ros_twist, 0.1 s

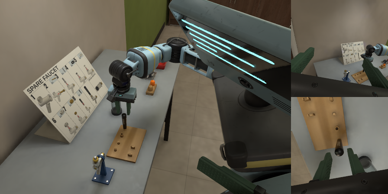R 501 -251 129, 0 0 -100, 100 -7 0, 35. L 284 326 537, 80 -60 -7, -60 -79 -14, 110. Base. Camera 309 472 795, 10 -78 -62, -99 -14 1

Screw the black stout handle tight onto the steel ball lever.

right_twist: {linear: {x: 0.000, y: -0.005, z: -0.085}, angular: {x: 0.00, y: 0.00, z: 0.00}}
right_gripper: {position: 0.036}
left_twist: {linear: {x: 0.000, y: 0.000, z: 0.000}, angular: {x: 0.00, y: 0.00, z: 0.00}}
left_gripper: {position: 0.110}
cmd_vel: {linear: {x: 0.000, y: 0.000}, angular: {z: 0.00}}
